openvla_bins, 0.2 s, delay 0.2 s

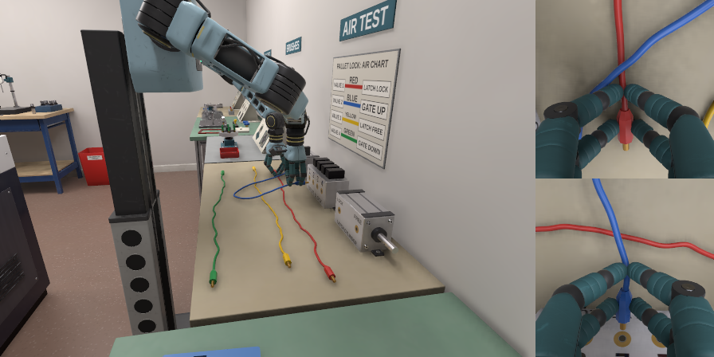R 95 9 1053, 2 94 34, -21 -33 92, 0, tips 18 -5 132, 19 9 132, -19 11 131, -19 -13 131. L 35 -29 1289, 0 94 33, -99 5 -14, 0, tips 19 7 132, 19 -9 132, -19 -12 130, -19 13 131. Base. Camera 418, 0 -94 -33

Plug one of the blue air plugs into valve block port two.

132 128 129 128 127 126 0 128 128 128 128 128 128 128 128 128 128 128 128 128 128 128 128 128 128 0 128 128 128 128 128 128 128 128 128 128 128 128 128 128 128
